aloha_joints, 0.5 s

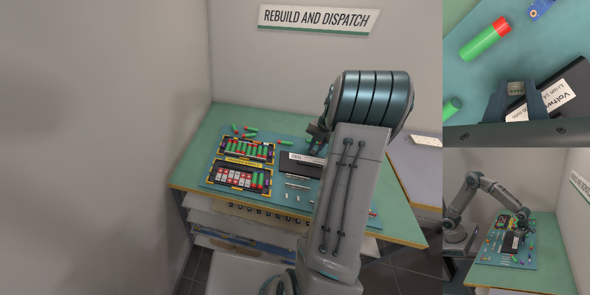R joints 0 32 -18 93 11 56 18, 587 -117 37, 0 0 -100, -62 -78 1, 21. Torso joints 372. Base. Camera 3 165 585, 69 13 -72, 18 -98 0
[-0.004, 0.567, -0.309, 1.623, 0.190, 0.984, 0.308, 0.19, 0.372, 0.000, 0.000, 0.000]

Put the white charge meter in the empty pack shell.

[-0.080, 0.434, -0.285, 1.732, 0.135, 0.996, 0.284, 0.14, 0.372, 0.000, 0.000, 0.000]
